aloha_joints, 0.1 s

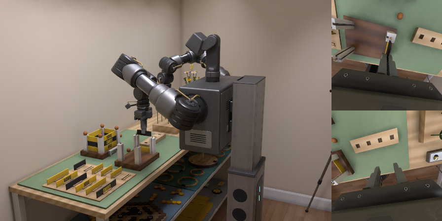R joints 127 46 -123 120 -73 18 -20, 455 -335 190, 0 0 -100, -1 -100 0, 37. L joints 116 -13 -112 90 -61 25 15, 454 -78 154, 0 0 -100, 0 -100 0, 3. Torso joints 688. Base. Camera -464 1445 727, 44 -86 -25, -89 -45 -2
[2.020, -0.225, -1.958, 1.577, -1.071, 0.432, 0.255, 0.03, 2.211, 0.806, -2.153, 2.096, -1.274, 0.320, -0.356, 0.34, 0.688, 0.000, 0.000, 0.000]

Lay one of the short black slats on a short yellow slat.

[1.994, -0.229, -1.970, 1.577, -1.063, 0.407, 0.257, 0.00, 2.211, 0.806, -2.153, 2.096, -1.275, 0.320, -0.356, 0.34, 0.688, 0.000, 0.000, 0.001]
